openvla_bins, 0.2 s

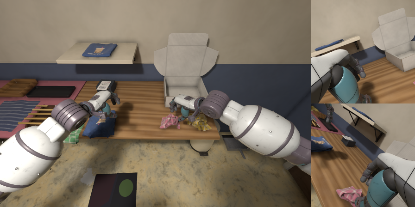R 114 56 748, -15 59 79, -49 -74 46, 42, tips 21 27 153, 29 90 155, 6 89 155. L -202 25 703, 26 42 87, 1 90 -44, 50, tips 21 -23 153, 30 -93 155, 6 -93 155. Base. Head 0 43. Camera 1504, 0 -73 -68

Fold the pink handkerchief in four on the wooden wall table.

130 132 136 128 114 104 91 128 128 128 128 128 128 128 128 128 128 128 128 128 128 128 107 128 128 128 128 128 128 128 128 128 128 128 128 128 128
